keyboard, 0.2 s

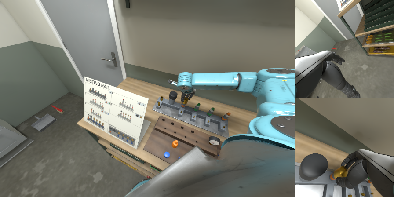R 252 470 456, 0 100 0, 81 0 58, 37, tips 16 21 124, 24 72 125, 6 73 125. L -399 685 -189, 0 100 0, 50 0 -87, 96, tips 15 12 123, 21 -106 124, 4 -106 125. Base. Head -30 46. Camera 1439, 0 71 70, 100 0 0

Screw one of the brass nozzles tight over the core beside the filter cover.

R> d1 w1 q23 middle 0 1 0
